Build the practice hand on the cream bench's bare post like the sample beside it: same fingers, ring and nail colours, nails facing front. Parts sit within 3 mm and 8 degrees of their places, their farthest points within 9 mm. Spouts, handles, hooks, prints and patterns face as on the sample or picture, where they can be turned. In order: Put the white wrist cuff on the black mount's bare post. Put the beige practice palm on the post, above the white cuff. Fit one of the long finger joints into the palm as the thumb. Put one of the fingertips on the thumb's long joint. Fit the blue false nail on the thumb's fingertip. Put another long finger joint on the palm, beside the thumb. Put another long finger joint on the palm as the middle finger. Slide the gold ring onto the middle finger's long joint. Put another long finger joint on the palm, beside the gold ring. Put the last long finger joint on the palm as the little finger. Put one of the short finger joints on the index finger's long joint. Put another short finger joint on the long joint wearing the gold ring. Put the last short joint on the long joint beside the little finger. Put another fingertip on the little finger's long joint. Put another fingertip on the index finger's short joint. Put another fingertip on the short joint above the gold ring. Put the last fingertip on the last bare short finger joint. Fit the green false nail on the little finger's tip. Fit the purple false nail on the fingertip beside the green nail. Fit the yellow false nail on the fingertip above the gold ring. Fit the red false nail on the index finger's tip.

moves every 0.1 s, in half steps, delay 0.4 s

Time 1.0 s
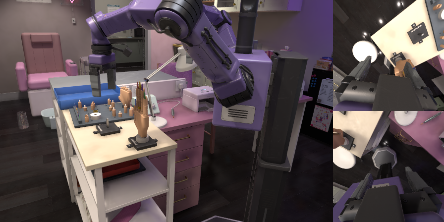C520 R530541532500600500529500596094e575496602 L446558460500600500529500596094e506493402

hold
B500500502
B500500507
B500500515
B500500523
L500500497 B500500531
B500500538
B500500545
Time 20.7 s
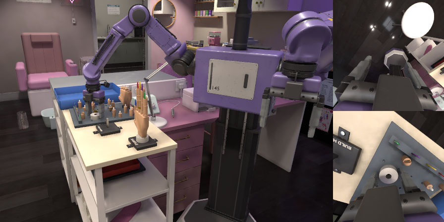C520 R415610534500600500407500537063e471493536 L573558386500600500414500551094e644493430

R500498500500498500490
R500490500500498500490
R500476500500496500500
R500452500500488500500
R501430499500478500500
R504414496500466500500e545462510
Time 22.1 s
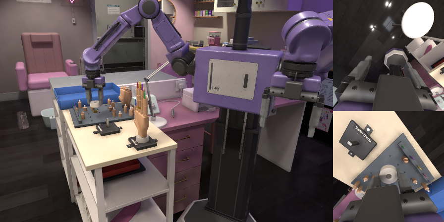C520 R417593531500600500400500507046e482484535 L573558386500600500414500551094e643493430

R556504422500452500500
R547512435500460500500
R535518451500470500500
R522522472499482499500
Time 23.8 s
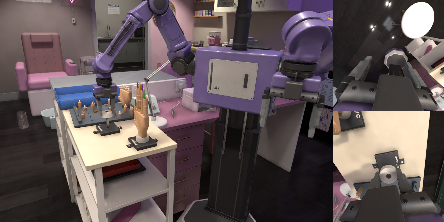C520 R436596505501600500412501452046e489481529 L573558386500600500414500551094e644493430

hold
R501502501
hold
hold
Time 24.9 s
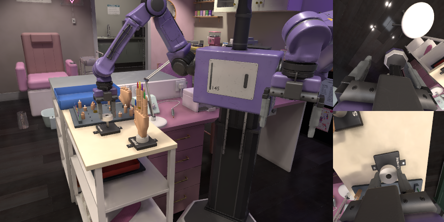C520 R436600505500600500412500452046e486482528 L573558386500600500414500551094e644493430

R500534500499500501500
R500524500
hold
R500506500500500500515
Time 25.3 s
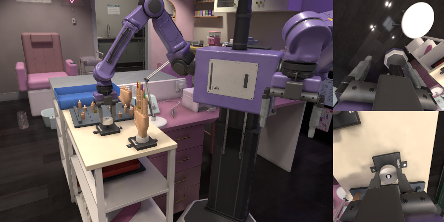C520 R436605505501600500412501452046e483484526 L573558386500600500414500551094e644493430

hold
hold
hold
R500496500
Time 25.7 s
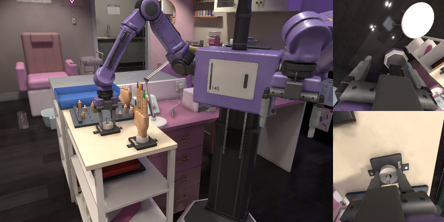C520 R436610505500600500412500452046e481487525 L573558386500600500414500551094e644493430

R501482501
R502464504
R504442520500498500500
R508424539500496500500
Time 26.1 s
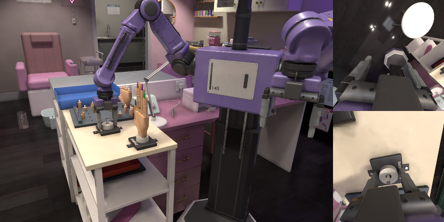C520 R436610505500600500412500452061e480487525 L573558386500600500414500551094e644493430

R513422573500494500500e564456546
R517428604500490500500e570458541
R520440628500488500500e573464530
R521446639500488500500e569468521
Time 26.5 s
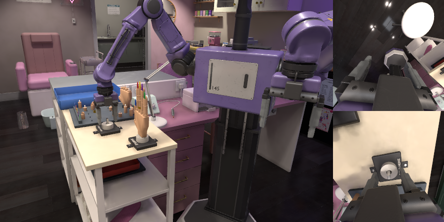C520 R436604507500600500412500452061e483484527 L572558386500600500414500551094e644493430

R521448645500488500500e564476506
R523448646500486500480e555482495
R523448646503486500500e545488489
R523450646503486500500e535492491
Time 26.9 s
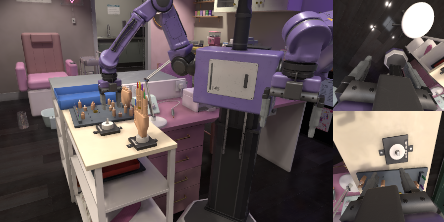C520 R438593523500600500415500447061e493478534 L573558386500600500414500551094e643493430

R524450647503486500500e522494496
R523452646500486500500e511498502
R521458636500488500500e499498507
R518470618503490500500e489502512
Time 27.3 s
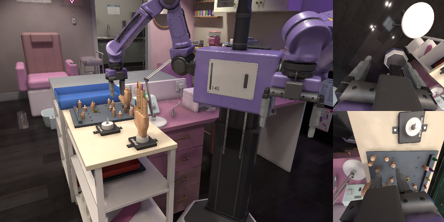C520 R442585545500600499419499441041e503474536 L573558386500600500414500551094e643493430

R514486587503492500500e483504507
R507500555e480504501
Re484504497
R499504513
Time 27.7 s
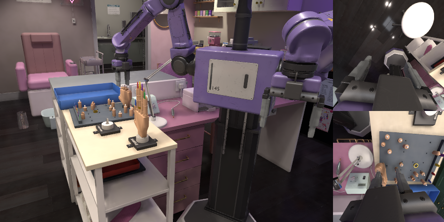C520 R445578568500600499423499436041e506473536 L573558386500600500414500551094e644493430

hold
R500500503
hold
hold
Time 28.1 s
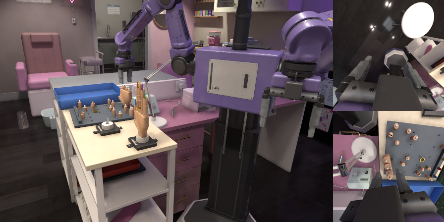C520 R447577576500600500425500434041e503474538 L573558386500600500414500551094e644493430

R500506500e493504493
R500516500e484506491
R500532500e471510488
R500546500e463512497
R501558501e461514505
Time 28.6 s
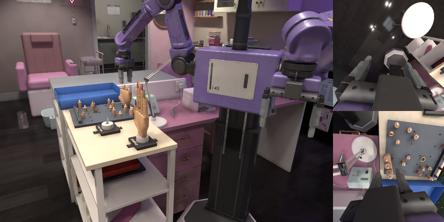C520 R447577577500600500425500434041e503474537 L573558386500600500414500551094e644493430

R501562501500498500500
R503562500
R501558499
R500546500
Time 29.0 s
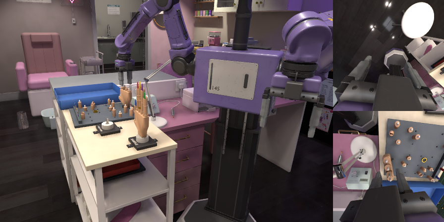C520 R447581577500600500425500434041e499475536 L573558386500600500414500551094e644493430

R500532500
hold
hold
hold
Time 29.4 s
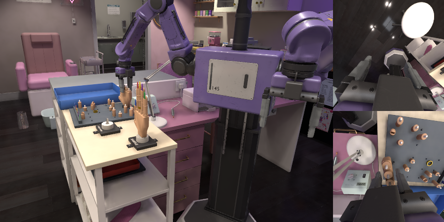C520 R447591577500600500426500433041e493477539 L573558386500600500414500551094e644493430

hold
R500500500500500500460
hold
hold
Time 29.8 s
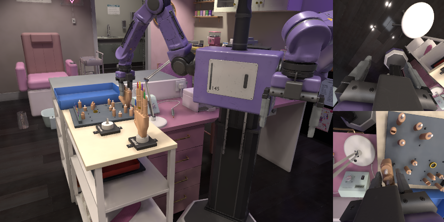C520 R447595577500600500426500433041e491478541 L573558386500600500414500551094e644493430

hold
R500498500
R500492500
R500476500
R500454500
R500436492500502500500
R497422476e546484455
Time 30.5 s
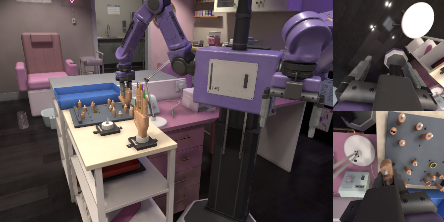C520 R447595577500600500426500433029e491478541 L573558386500600500414500551094e644493430

R493428451500506500500e546488442
R487446419500508500500e543496431
R484466389500510500500e537502428
R483480372500510500500e534508423
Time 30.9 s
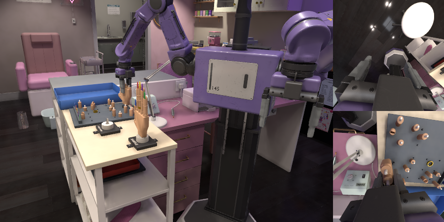C520 R446590577500600500426500433029e494477539 L572558386500600500414500551094e643493430

R482488364499512499500e527520409
R482494361499512499500e527526409
R480494359499514499500e526528419
R479494358499514499500e529524432
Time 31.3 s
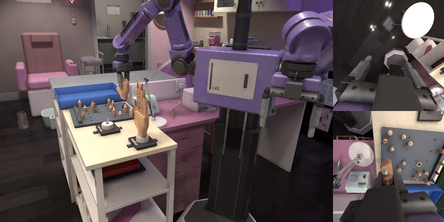C520 R445580566500600500423500436029e501476528 L573558386500600500414500551094e644493430

R479494358499514499500e526522443
R479494358499512501500e523518456
R480496359499512501500
R482496366499512501500
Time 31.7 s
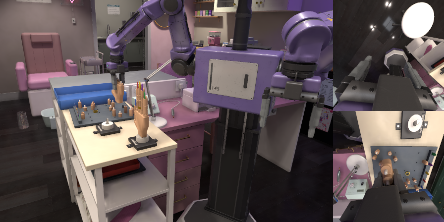C520 R442578545500600501419500441029e506479514 L573558386500600500414500551094e644493430

R485502385497510500500
R488512411499508499500
R492518442499506499500
R494520471
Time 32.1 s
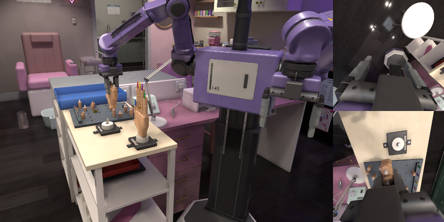C520 R438577523500600501415501447029e510482506 L573558386500600500414500551094e644493430

R498514487
hold
hold
R500500500
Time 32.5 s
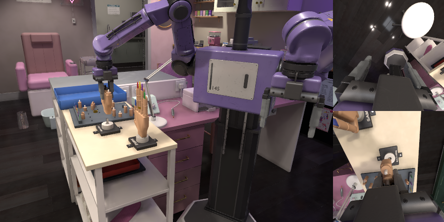C520 R436579507501600501413501452029e510485502 L573558386500600500414500551094e644493430

hold
hold
R500502500
R500506500
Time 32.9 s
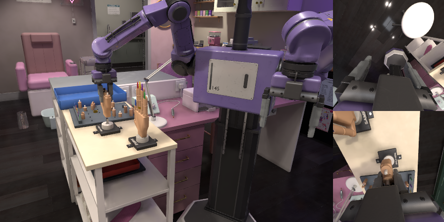C520 R436581505501600500412501452029e509485501 L573558386500600500414500551094e644493430

R500510500499500501500
R500514500e497506492
R500514500
R500514500
R500514500
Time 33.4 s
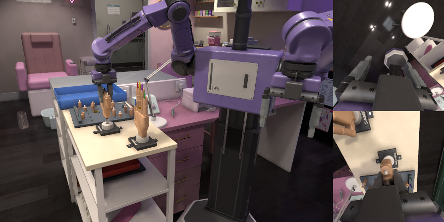C520 R436581505501600500412501452029e509485501 L573558386500600500414500551094e644493430

R500514500
R499516499
R499518499
R499520499500500500500
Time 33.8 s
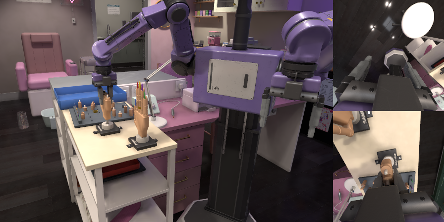C520 R436584505500600500412500452029e508486500 L573558386500600500414500551094e644493430

R499522499
R499524499
R499526499
R499526499
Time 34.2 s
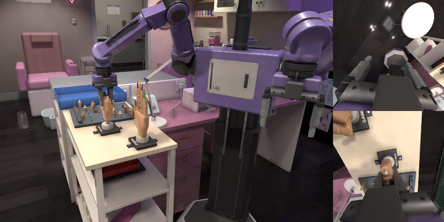C520 R436585505500600500412500452029e507487500 L573558386500600500414500551094e644493430

R499526499
R499524499
R499524499
R499522499
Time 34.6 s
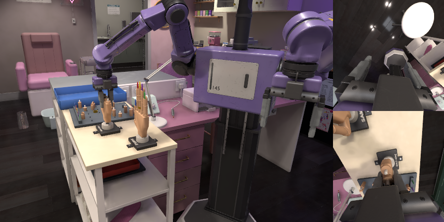C520 R436587505500600500412500452029e506487499 L573558386500600500414500551094e644493430

R499520499
hold
hold
hold
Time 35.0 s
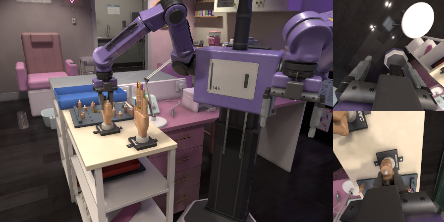C520 R436590505500600500412500452029e505488499 L573558386500600500414500551094e644493430

R499514499
R499508499
R499504499
R499498499
hold
R499498499500500500510
hold
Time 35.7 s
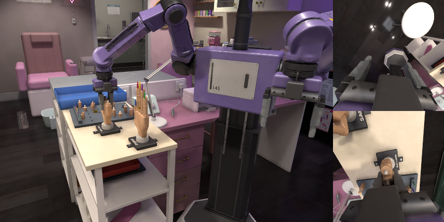C520 R436590505500600500412500452029e505488499 L573558386500600500414500551094e644493430

hold
hold
R501498501
R501486501e510498498
